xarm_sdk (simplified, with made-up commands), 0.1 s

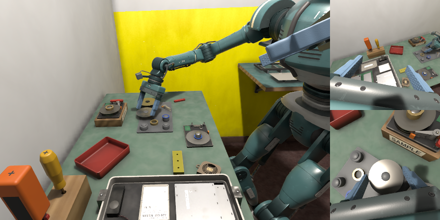R 589 -241 35, 43 27 -86, 54 -84 0, 86. L 432 268 381, 81 -36 -46, -54 -78 -33, 110. Base. Camera 657 532 461, -17 -86 -49, -98 22 -3
right.set_servo_cartesian([589.3, -241.2, 35.4, -179.8, -30.4, 32.3])
right.set_gripper_position(666)
left.set_servo_cartesian([432.0, 268.5, 380.7, -144.3, -55.3, -65.2])
left.set_gripper_position(850)
base.move(0.0, 0.0, 0.0)

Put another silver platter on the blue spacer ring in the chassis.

right.set_servo_cartesian([589.4, -241.4, 35.6, -179.8, -30.4, 32.3])
right.set_gripper_position(572)
